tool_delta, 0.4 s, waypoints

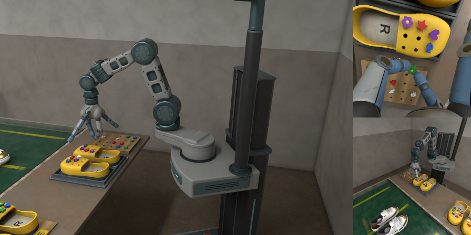R -375 630 1326, 0 100 0, -68 0 73, 16, tips 0 -18 157, 120 0 141, 0 18 157, -120 0 142. Base. Camera 722, 1 37 93, 100 -2 0

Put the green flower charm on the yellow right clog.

R528482516501500494497t500501500i501500500m500498499r500500500 B500500500
